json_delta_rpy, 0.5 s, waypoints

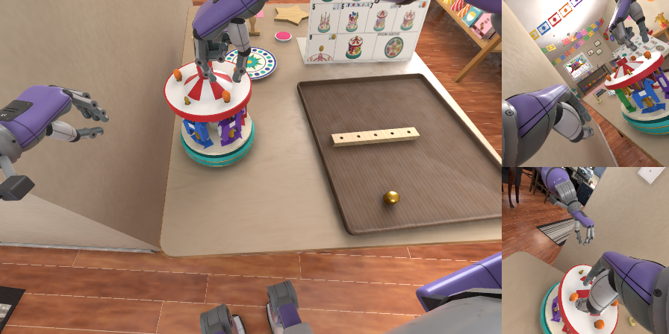R 505 -79 971, 1 1 -100, 30 95 1, 16, tips 15 25 124, 15 69 125, 6 44 73, -10 40 66. L 526 175 908, 43 -24 -87, -76 42 -50, 10, tips 15 -34 125, 21 -60 126, 4 -59 125, -12 -60 122. Base. Head -18 59. Camera 175 -21 1203, 48 -16 -86, -31 -95 0

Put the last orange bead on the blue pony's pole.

{"right": {"position": {"x": 0.0, "y": 0.0, "z": 1.5}, "rotation": {"roll": 0.0, "pitch": 0.1, "yaw": 0.0}, "grip": 0.14, "thumb": {"thumb_x": 33.2, "thumb_y": 19.1, "thumb_z": -6.5}, "index": {"index_x": 0.5, "index_y": 26.7, "index_z": -2.0}, "middle": {"middle_x": -2.0, "middle_y": 8.9, "middle_z": 26.0}, "ring": {"ring_x": -0.5, "ring_y": 1.9, "ring_z": 15.1}}, "left": {"thumb": {"thumb_x": 0.0, "thumb_y": 0.4, "thumb_z": -0.2}, "index": {"index_x": 0.0, "index_y": -0.2, "index_z": 0.0}, "middle": {"middle_x": 0.0, "middle_y": -0.3, "middle_z": 0.0}, "ring": {"ring_x": 0.0, "ring_y": -0.4, "ring_z": 0.0}}}
